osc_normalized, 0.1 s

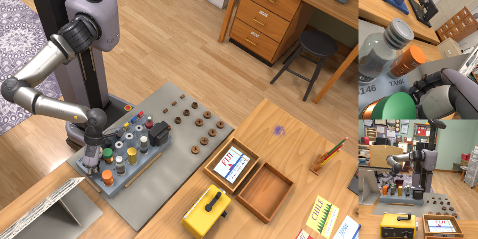R 351 -480 96, 0 0 -100, 27 -96 0, 18, tips 12 23 105, 21 53 106, 4 54 105, -8 36 47. Base. Camera 723 -790 1089, -17 54 -82, 89 44 11

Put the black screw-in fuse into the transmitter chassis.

[0.000, 0.000, 0.000, 0.001, 0.000, 0.280, 0.38, 0.000, -0.010, 0.000, 0.000, 0.017, 0.000, 0.000, 0.011, 0.000, 0.000, 0.000, 0.000, 0.000, 0.000, 0.000]
